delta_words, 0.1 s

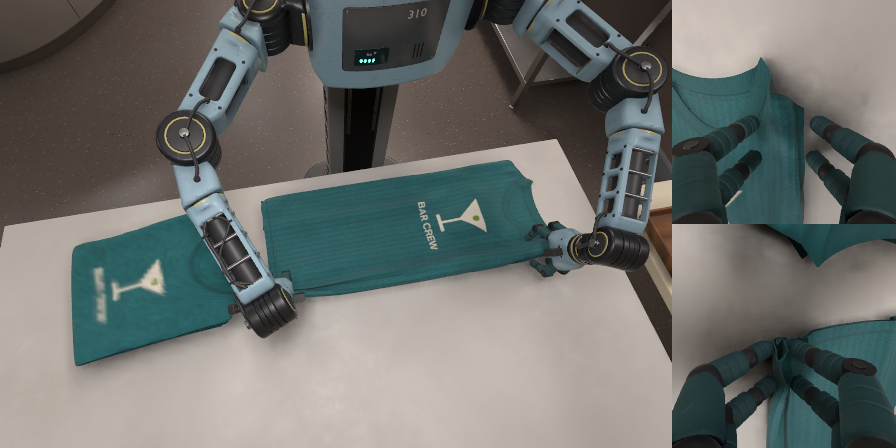R -122 822 204, -6 93 35, -16 -36 92, 12, tips 19 -17 129, 19 12 129, -19 13 129, -19 -14 129. L 462 822 308, -6 93 35, 16 36 -92, 44, tips 19 30 131, 19 -30 131, -19 -29 131, -19 29 131. Base. Camera 852, -1 91 41, 100 1 0

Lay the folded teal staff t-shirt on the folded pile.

R up 16 near 3 tipnear 2 tipright 1 open 38t500480502i500524503m500523503r500478503 L right 1 up 16 near 3 tipnear 2 tipright 1 open 20t500510500i500489500m500490500r500511500 B500500500
